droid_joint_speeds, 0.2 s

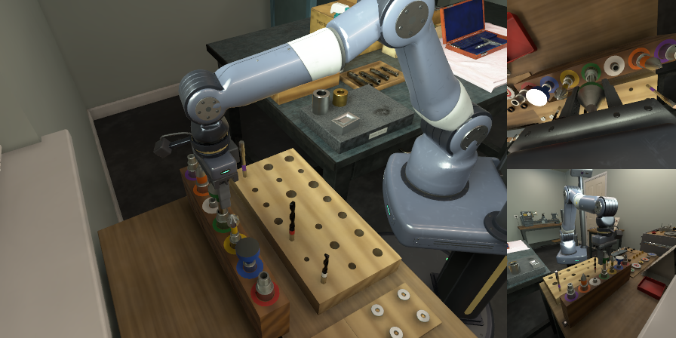R joints -27 43 55 0 81 -9, 559 252 996, 1 0 -100, 59 -81 0, 41. Torso joints 460. Base. Camera 387 722 1506, 15 -73 -67, -99 -15 -6

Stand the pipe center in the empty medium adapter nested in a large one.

[0.00, 0.11, 0.18, 0.00, -0.29, 0.00, 0.74, 0.001, 0.000, 0.000, 0.00]
